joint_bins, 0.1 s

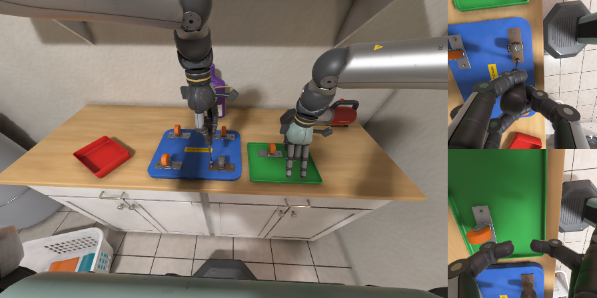R joints 129 38 -126 110 -70 25 -22, 506 -221 121, 0 1 -100, -100 1 0, 20, tips 0 -20 129, 23 100 132, 0 18 131, -23 101 131. L joints 136 18 -115 99 -73 43 157, 498 72 236, -3 -3 -100, -98 19 2, 24, tips 0 10 144, 23 -3 147, 0 -31 146, -23 10 141. Torso joints 695. Base. Camera 134 2 541, 68 3 -74, 4 -100 0

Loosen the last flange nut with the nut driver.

128 128 128 128 128 128 128 40 128 128 128 128 128 128 128 128 128 128 128 128 129 127 127 127 128 130 123 18 128 128 128 128 128 128 128 128 128 128 128 128 128 128 128 128
